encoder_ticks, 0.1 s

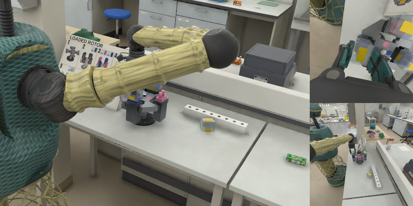R joints 124 47 65 132 108 76 -23, 524 -130 201, 0 0 -100, 98 20 0, 46. Torso joints 591. Base. Camera -518 -1110 881, 68 56 -46, 66 -74 7
3456,2587,2790,3555,3271,2916,1782,46,591,0,0,2048

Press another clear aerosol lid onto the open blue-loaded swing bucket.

3443,2587,2784,3559,3252,2906,1789,38,591,0,0,2048
